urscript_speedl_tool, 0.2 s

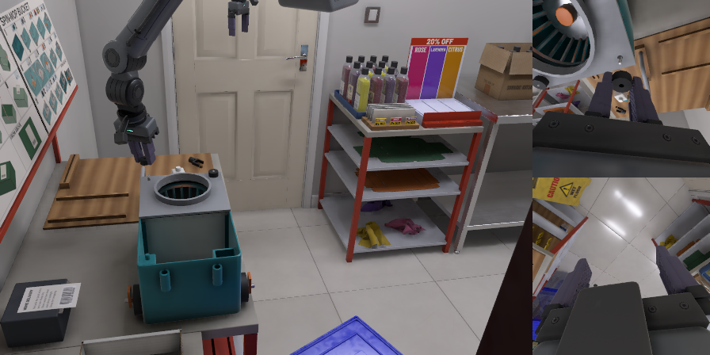R -104 407 2065, 0 100 0, 48 0 88, 94. L -300 552 1102, 8 97 25, -95 0 31, 26. Base. Camera 795, 2 48 88, 100 -4 0

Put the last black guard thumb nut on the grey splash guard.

speedl(in_tool([0.000, 0.000, 0.000, 0.00, 0.00, 0.00]), a=5) # right
rq_move(0) # right
speedl(in_tool([0.012, -0.011, 0.067, 0.00, 0.00, 0.00]), a=5) # left
rq_move(215) # left
set_base([0.000, 0.000, 0.00])
